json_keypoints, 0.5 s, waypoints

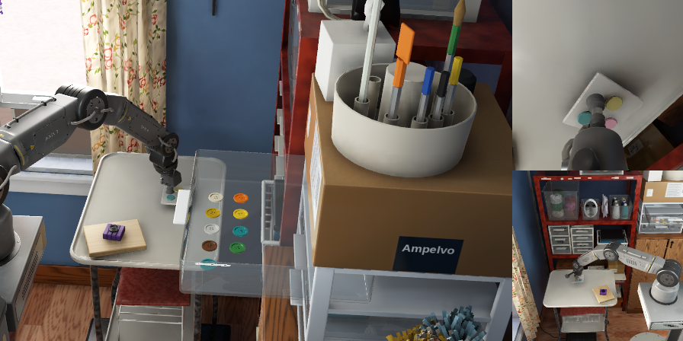R 596 -362 772, 17 -12 -98, 73 -65 20, 0. Base. Camera -1229 -509 2063, 83 -4 -55, -1 -100 6
{"arm": {"points": [575.4, -347.9, 889.7, 588.4, -355.3, 770.2, 603.1, -368.3, 774.3]}, "base": [0.0, 0.0, 0.000]}

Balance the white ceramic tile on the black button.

{"arm": {"points": [548.5, -325.0, 938.5, 561.6, -332.5, 819.0, 576.2, -345.5, 823.1]}}
